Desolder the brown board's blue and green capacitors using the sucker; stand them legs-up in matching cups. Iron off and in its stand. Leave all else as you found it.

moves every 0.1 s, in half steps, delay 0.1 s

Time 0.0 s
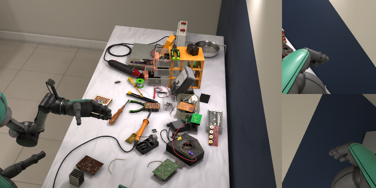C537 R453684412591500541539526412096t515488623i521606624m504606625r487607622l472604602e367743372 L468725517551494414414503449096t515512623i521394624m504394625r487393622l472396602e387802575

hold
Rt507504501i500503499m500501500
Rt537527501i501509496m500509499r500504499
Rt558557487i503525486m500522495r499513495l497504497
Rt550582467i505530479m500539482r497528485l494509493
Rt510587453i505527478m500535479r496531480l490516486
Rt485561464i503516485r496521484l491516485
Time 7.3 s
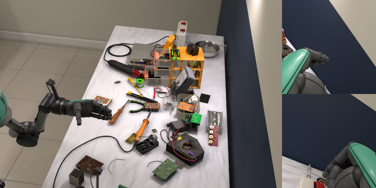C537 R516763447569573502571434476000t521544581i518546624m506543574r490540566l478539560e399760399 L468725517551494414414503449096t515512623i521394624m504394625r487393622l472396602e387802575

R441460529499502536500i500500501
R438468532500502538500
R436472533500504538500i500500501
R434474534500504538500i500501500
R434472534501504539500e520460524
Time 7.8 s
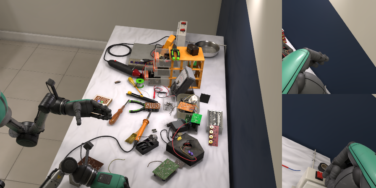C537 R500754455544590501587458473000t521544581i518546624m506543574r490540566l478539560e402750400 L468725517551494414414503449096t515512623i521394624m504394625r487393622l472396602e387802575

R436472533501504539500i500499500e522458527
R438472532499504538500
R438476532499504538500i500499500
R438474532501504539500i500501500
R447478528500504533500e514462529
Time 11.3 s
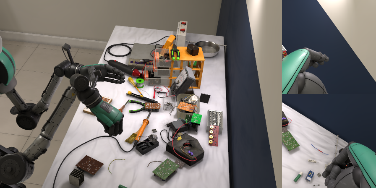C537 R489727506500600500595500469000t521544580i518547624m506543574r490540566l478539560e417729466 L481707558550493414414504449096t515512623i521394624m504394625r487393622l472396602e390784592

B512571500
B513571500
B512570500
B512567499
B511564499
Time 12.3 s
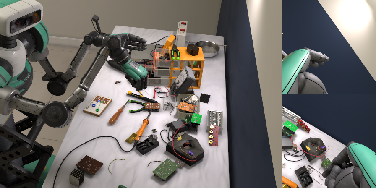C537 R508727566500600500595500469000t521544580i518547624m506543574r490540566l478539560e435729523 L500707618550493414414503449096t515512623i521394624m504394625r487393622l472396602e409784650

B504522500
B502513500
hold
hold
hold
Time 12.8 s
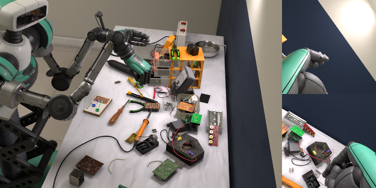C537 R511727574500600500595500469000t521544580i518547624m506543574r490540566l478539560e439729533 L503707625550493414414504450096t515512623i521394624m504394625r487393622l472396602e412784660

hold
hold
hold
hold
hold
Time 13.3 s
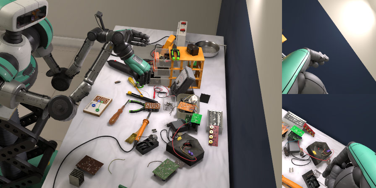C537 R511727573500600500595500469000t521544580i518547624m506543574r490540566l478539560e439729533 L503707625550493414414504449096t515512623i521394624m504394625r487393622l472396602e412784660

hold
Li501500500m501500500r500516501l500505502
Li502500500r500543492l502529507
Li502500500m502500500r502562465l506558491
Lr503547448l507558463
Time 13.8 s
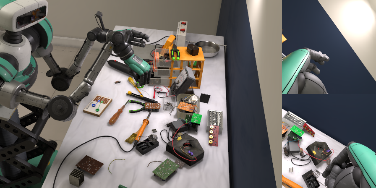C537 R511727573500600500595500469000t521544580i518547624m506543574r490540566l478539560e439729533 L503707625550493414414504449096t515512623i522395624m505394625r487426618l473415608e412784659

Ll504532455
Ll501507467
Ll500500490
Lr500500496l501500495
hold
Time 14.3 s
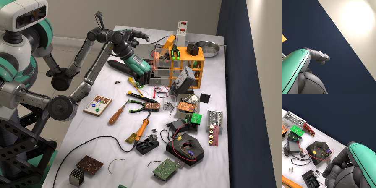C537 R511727573500600500595500469000t521544580i518547624m506543574r490540566l478539560e439729533 L503707625550493414414504449096t515512623i523394624m506394625r490460570l479462562e412784659

L505496496501500497500l500500498
L511492490502500495500r500500499l500499500e508496507
L517490485502498490500e512494512
L521486479503498488500e514494515
L525484473505498482500e519492517
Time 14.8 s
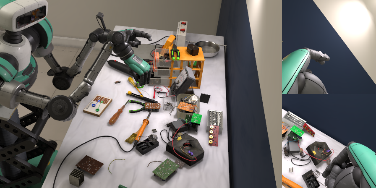C537 R511727573500600500595500469000t521544580i518547624m506543574r490540566l478539560e439729533 L506705623550492414414508449096t515512623i523394624m506394625r490460567l479461560e414783661

L528482466507500479500e524488522
L530484461508500476500e526486525
L532484456511500472500e527482529
L529490450514500469500e530478530
L527498445517504465500e532476534
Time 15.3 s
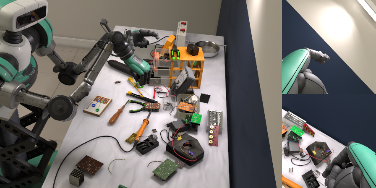C537 R511727573500600500595500469000t521544580i518547624m506543574r490540566l478539560e439729533 L514701612548488413419531450096t515512623i523394624m506394625r490460567l479461560e421780667

L524506440519506462500e532472538
L522518440523508460500e533468540
L516532441527512458500e532464543
L512550446533516458500
L506566453537520458500
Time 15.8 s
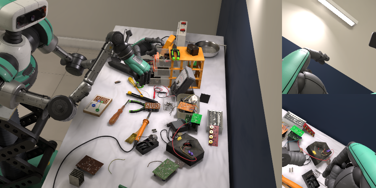C537 R511727573500600500595500469000t521544580i518547624m506543574r490540566l478539560e439729533 L519706597538491408433566466096t515512623i523394624m506394625r490460567l479461560e429772676

L501584464543526459500e531450550
L491596478547532460500
L481602487554538461500
L467598496558544459500
L456582501561548460500
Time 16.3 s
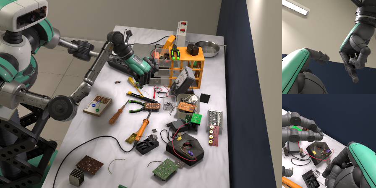C537 R511727573500600500595500469000t521544580i518547624m506543574r490540566l478539560e439729533 L516730589514521403461591515096t515512623i523394624m506394625r490460567l479461560e437758688

L453558503560548462500e541408520
L453534505556546464500e539402512
L458520514551542467500e532406507
L465518524550536469500e524412504
L474516539549532472500e518414505
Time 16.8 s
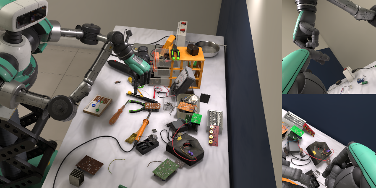C537 R511727573500600500595500469000t521544580i518547624m506543574r490540566l478539560e439729533 L504745591492564424506576564096t515512623i523394624m506394625r490460567l479461560e446736693

L484512554549530477500e511418504
L493510568548526479500e506422504
L499504576545520483500e499426507
L502498583542516486500e495432507
L504492587540512490500e494436505
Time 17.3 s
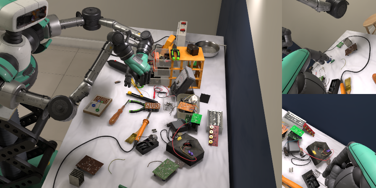C537 R511727573500600500595500469000t521544580i518547624m506543574r490540566l478539560e439729533 L502750609494591459535541584096t515512623i523394624m506394625r490460567l479461560e449716695

L503486585538510491500e488444508
L503486581534508492500e491450504
L504482573529506495500e488454503
L503482565525502497500e487464506
L500482555521502499500e488468503
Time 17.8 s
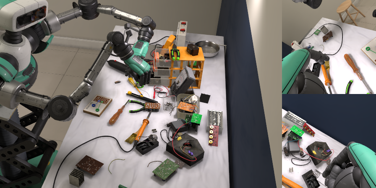C537 R511727573500600500595500469000t521544580i518547624m506543574r490540566l478539560e439729533 L503747632499599487544512589096t515512623i523394624m506394625r490460567l479461560e446702697

L500486547517502498500
L501486535513500498500
L498492523509500500500
L499494512
hold
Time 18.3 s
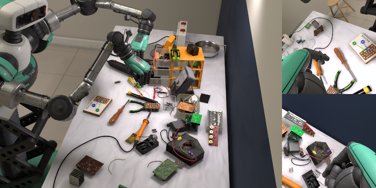C537 R511727573500600500595500469000t521544580i518547624m506543574r490540566l478539560e438729533 L503744642500600499544501590096t515512623i523394624m506394625r490460567l479461560e443697699

hold
hold
L499500498
L505520496t500495501i500508501m500505500
L517558490502502499500t500490501i500514501m500511500
L529590486t500489501i501514501m500512500
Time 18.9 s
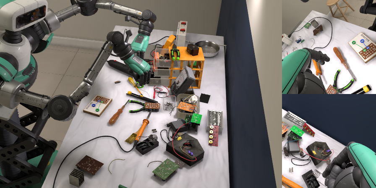C537 R511727573500600500595500469000t521544580i518547624m506543574r490540566l478539560e438729533 L504747642500600500544500590096t515509624i523400625m506397625r490460567l479461560e444697698

L532604484t500487500i501511500m500512500
L532604484499502498500t500488500i500511500m500512500e528542462
L530602483t500488500i500511500m500512500e529542455
L524582486501502497500t500487500i500511500m500512500e523540460
L512542492t500488500i500506500m500512500
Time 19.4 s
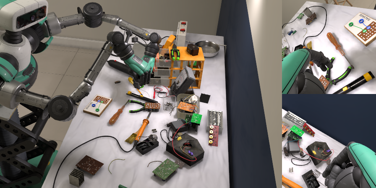C537 R511727573500600500595500469000t521544580i518547624m506543574r490540566l478539560e439729533 L512774637500600500546500589057t515490624i524420626m506417625r490460567l479461560e451708688

L504510498t500491500i500506500m500505500
Lt500498500i500504500m500505500
Lt500498500
Lt500494499i500504499m500505499r500500499l500500499
L500502500t500499500i500503500m500502500
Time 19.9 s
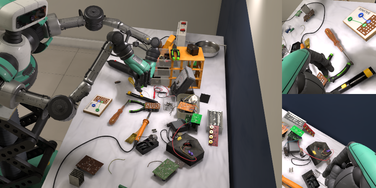C537 R511727573500600500595500469000t521544580i518547624m506543574r490540566l478539560e439729533 L513777637501600501546499589038t515480624i524427626m506427625r490460567l479461560e453711686

L500520500498500501500t500499500i500502500m500501500
L499540503t501489498i499506499m500505499r500499498l500500499
L499550503t500499500i500501500m500501500r500499500l500501500
L499548503501502502500t501490498i499505499m500505499r500500499l500500499
L500542500t499504501i500497501m500499501r500500501l500500501
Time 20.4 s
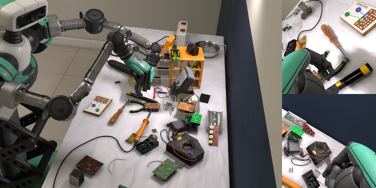C537 R511727573500600500595500469000t521544580i518547624m506543574r490540566l478539560e439729533 L513785637500600500546500589026t516473623i523433625m506431625r490459565l478461559e453714685

L500534500500500500500
L500520500
Lm500499500
hold
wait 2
L498500501
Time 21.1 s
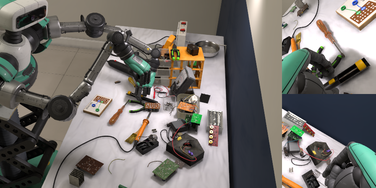C537 R511727573500600500595500469000t521544580i518547624m506543574r490540566l478539560e439729533 L513791637500600500547500588030t515476624i523430626m506430625r490459566l478461560e454719683

L498504501
L500508500
L499512498
L499512498
L500500500
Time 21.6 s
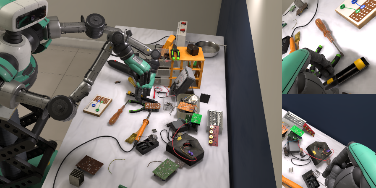C537 R511727573500600500595500469000t521544580i518547624m506543574r490540566l478539560e439729533 L513793637500600500546500589029t515476624i523430626m506432625r490459566l478461560e454719682

Lm500497501
L500498500
hold
hold
Lm501498501
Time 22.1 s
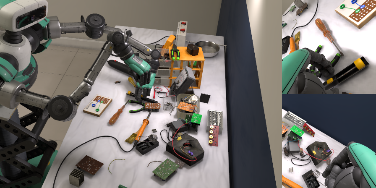C537 R511727573500600500595500469000t521544580i518547624m506543574r490540566l478539560e439729533 L513793637500600500547500589030t515476624i523430626m506431625r490459566l478461560e454720682

Li500502500
Lt500495500i500506500m500504500
L498498501i500506500m500506500
L498496501i500506500
Lt500496500i500506500m500506500
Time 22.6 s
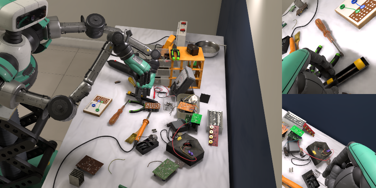C537 R511727573500600500595500469000t521544580i518547624m506543574r490540566l478539560e439729533 L513792637500600500547500588021t515472624i523436626m507435626r490459566l478461560e454719683

L500498500t500496500i500506500m500506500
Lt500496500i500507500m500506500
Lt500501500i500501499m500506500
Lt500496499i500504499m500502499
Lt501490497i499505498m499502498r500500498l501500498
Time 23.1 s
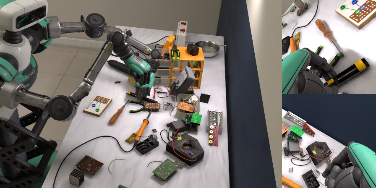C537 R511727573500600500595500469000t521544580i518547624m506543574r490540566l478539560e439729533 L513792637500600500547500588015t515471625i524441626m507442626r490459566l478461560e454719683

Lt501486496i499506498m499503497r500500497
Lt501488497l501500497
Lt501488497i499506498m500505498r500500497
Lr500500497l501500498
Lt502489497l500500498
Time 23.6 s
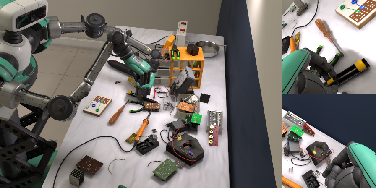C537 R511727573500600500595500469000t521544580i518547624m506543574r490540566l478539560e439729533 L513792638500600500547500589013t515469624i524441626m506441625r490460562l479461556e454719683

Li499507498r500500497l500500498
hold
Lr500499497l500499498
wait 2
L500480500r499499498l500499498
L500446500
L500420500
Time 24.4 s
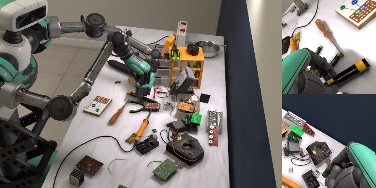C537 R511727573500600500595500469000t521544580i518547624m506543574r490540566l478539560e439729533 L513791638500600500547500588013t515469624i524442626m506441625r490459557l479459552e454719683

L497414499
L498436501
L500470500
hold
hold
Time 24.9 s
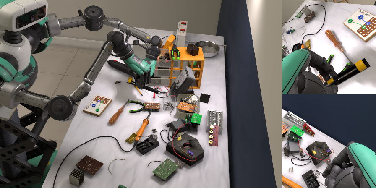C537 R511727573500600500595500469000t521544580i518547624m506543574r490540566l478539560e439729533 L513775638500600500547500588013t515469624i524442626m506441625r490458556l478459551e452711686

hold
Rt500501503i499505501m500500501
Rt499498520i498520504m500501513r500499506l500500501
Rt497479539i498539504m499512534r499500526l501497516
Rt495455539i503551500m498542546r498526551l499513540
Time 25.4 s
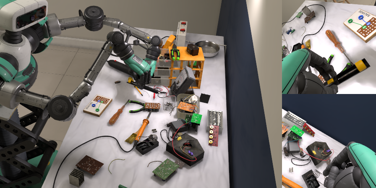C537 R511727573500600500595500469000t520544593i516557627m506543583r490539570l478538561e439729533 L513775637500600500547500588013t515469624i524442626m506441625r490458556l478459551e453711686

Rt496451523i504537498m498555535r496563547l494547545
Rt498466505i504521496m499544516r498564526l492566524
Rt499483497i502510497m500524501r500535506l497548503
Rt499492498m500512500r501514498l500523493
Rl501508496
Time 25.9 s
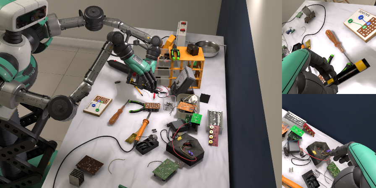C537 R511727573500600500595500469096t515491624i520604625m504601625r488602623l472599605e439729533 L513775637500600500547500588013t515469624i524442626m506441625r490458556l478459551e453711686

hold
R500502500t500506502i500498501m500498500r500499500l499501500 L498496501
R503528507t500512502i500493501m500492500r500493500l500495503e496504487 L495464507498498501500
R508564516t500511501i500488500m500488499r500488500l500492504e492508475 L490424516497496504500
R510586520t500511500i501489500m500489500r500489500l501491504e490520478 L488418517494488510500
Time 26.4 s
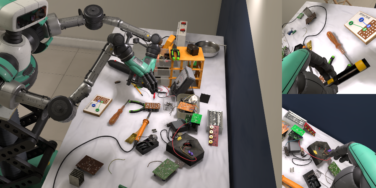C537 R512731574500600500595500469089t515496625i520599626m504601626r488601622l472601604e438730532 L513770638499600499546501589013t515469624i524442626m506441625r490458556l478459551e452710687

R508592521t500509499i501490499m500488500r500488500l501492504e489534492 L491442513489480519500
R509592522500502500500t500510500i500489500m500488500r500488500l500493503 L494470510485476525500
R513592523t500513500i500488500m500488500r500488500l500490502 L497486508484474526500
R513592523t500511500i500494500m500489500r500490500l500488501 L498494505485474525500
R510590522t500503500i500495500m500495500r500495500l500491500 L498494505485474525500
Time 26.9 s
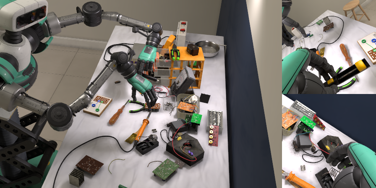C537 R514755580499600500595500468054t515513625i521580625m504582625r488582622l473586610e436738531 L510759641483598486526518595013t515469624i524442626m506441625r490458556l478459551e450708691

R508590521t500502500i500497500m500496500r500497500l500497500 L497496504485474525500
R510588520t500505500i500496500l500498500 L498496505485474525500
R507562514t500499500i500499500m500499500l500500499 L498498505485474525500
Rt500504500i500497500m500498500l500499500 L498496505485474525500
R498502501501502497500t500499500i500501500m500499500 L495498504485476525500t502488497m500504499r500499500l500499500
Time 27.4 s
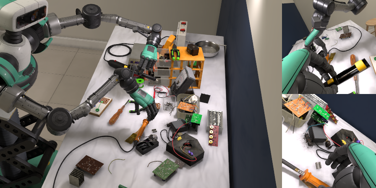C537 R517775585499600500595500468044t515517625i521576625m504576625r488578622l472579609e433747535 L509757641465587466495534594013t515469624i524442626m506441625r490458556l478459551e448713696

R497498499i500501500 L495496504484474523500
R499498498500500500500t500499500i500501500m500501500e502494495 L495498504484474523500
R500498500 L496498506485474525500
L496498506485474525500
L495498504485474525500
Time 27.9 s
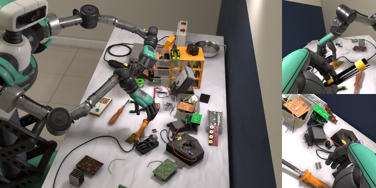C537 R517775585500600500594500467044t515517625i521576625m504576625r488578622l472579609e433746534 L508756642457574448468541585013t515469624i524442626m507441626r490457556l478458551e445716701

L495496504484474523500
L495498504484474523500e473502531
L495498504485474525500
L495498503485474525500
L493500503485474525500
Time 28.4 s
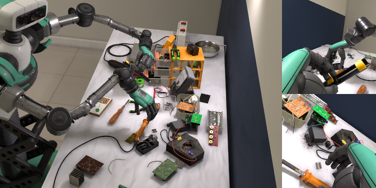C537 R517775585500600500594500467044t515517625i521576625m504577625r488578622l472579609e433746534 L507755642457556429440541569013t515469624i524442626m507441626r490457556l478458551e438718709

L494498505484474523500
L494498505484474523500
L493498503485474525500
L493496503485474525500
L493496503484474523500
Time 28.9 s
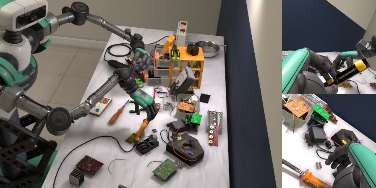C537 R517775585500600500594500467044t515517625i521576625m504577625r488578622l472579609e433746534 L506754643466536413418533546013t515469624i524442626m507441626r490457556l478458551e429720717

L493498503484474523500
L493498503485474525500
L493498503485474525500
L492496502485474525500
L492496502484474523500t503489497i498508497m499505498
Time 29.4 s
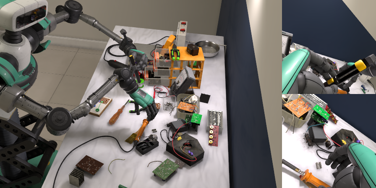C537 R517775585500600500594500467044t515517625i521576625m504577625r488578622l472579609e433746534 L505753644484516403403515519013t515469624i524441626m507441626r490457556l478458551e418721725

L492496502484474523500
L492496502484474523500
L492496502485476525500
L494498501490484516500
hold
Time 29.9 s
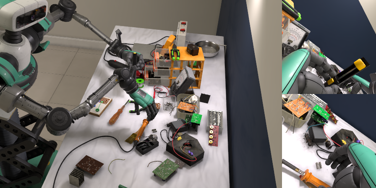C537 R517775585500600500594500467044t515517625i521576625m504577625r488578622l472579609e433746534 L504752644502503400400497498013t516469624i524442626m506441626r490457556l478458551e411721728

L500500500498498501500
hold
hold
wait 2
L499498498
L499496498
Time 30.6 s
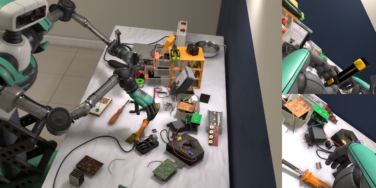C537 R517775585500600500594500467044t515517625i521576625m504577625r488578622l472579609e433746534 L504752644504502400400496496013t516469624i524442626m506441626r490457556l478458551e410721728

hold
hold
hold
R499522498505500497500
R496544497513500496500
R496552497513500496500
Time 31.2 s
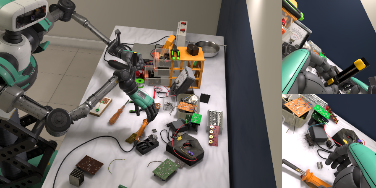C537 R516778585501600503594500467044t515517625i521576625m504577625r488578622l472579609e433747533 L504751644504502400400496496013t516469624i524442626m506441626r490457556l478458551e410721728

R498546496511502495500 Lt501489497i499507498m500504498
R498538501507500497500
R498532501
R499526498
R499522498
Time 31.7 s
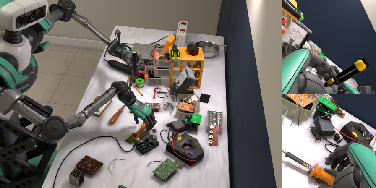C537 R516789585503599510594500467044t515517625i521576625m504577625r488578622l472579610e428754531 L504751644504502400400496496013t515469624i524442626m506441626r490457556l478458551e410721728

R500514500
R500506500
hold
Rt500503500i500497500m500497500r500497500l500499500
Rt500505500i500495500m500495500r500495500l500496500
Rt500505500i500495500m500495500r500495500
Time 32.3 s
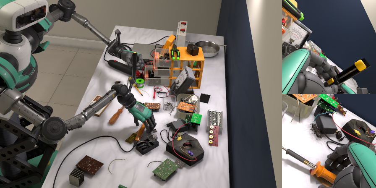C537 R516792585504599510594500467043t515518625i521576625m504576625r488577622l472579610e427755531 L504751644504502400400496496013t515469624i524442626m506441626r490457556l478458551e410721728

Rt500505500i500495500m500495500r499495500l500496500
Rt500505500i500495500m500495500r499495500l500496500
Rt500505500i500495500m500495500r500495500l500496500
Rt500505500i500495500m500495500r500495500l500496500
Rt500505500i500495500m500495500r500495500l500495500
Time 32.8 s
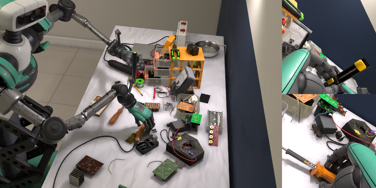C537 R516792585504599510594500467027t515525625i521567625m504568625r487569622l472572610e427755531 L504751644504502400400496496013t515469624i524442626m506441626r490457556l478458551e410721728

Rt500505500i500495500m500495500r500495500l500495500
Rt500505500i500495500m500495500r500495500l500495500
Rt500505500i500495500m500495500r500494500l500494500
Rt500505498i500498499m500499499r500498500l500492500
Rt501513496i500495498m500498499r500498499
